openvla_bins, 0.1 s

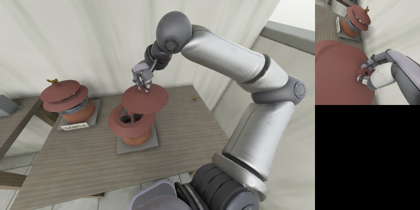R -50 -61 375, 1 67 75, -78 -46 42, 17, tips 13 25 104, 19 52 105, 3 56 105, -11 49 102. Base. Camera 585, 0 -66 -75

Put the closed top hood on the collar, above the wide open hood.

115 128 129 128 128 128 7 129 128 128 128 128 128 128 127 128 128 128 128 128 128 128
